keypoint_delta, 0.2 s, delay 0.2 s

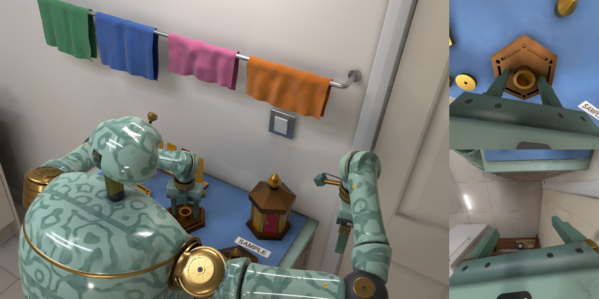R 333 845 799, 1 100 0, 33 0 94, 110. L -91 1077 1089, 0 100 0, 99 0 -16, 60. Base. Camera 1119, 2 60 80, 100 -4 0

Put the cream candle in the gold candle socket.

R500500500 L476460539495500495506500504 B500500500
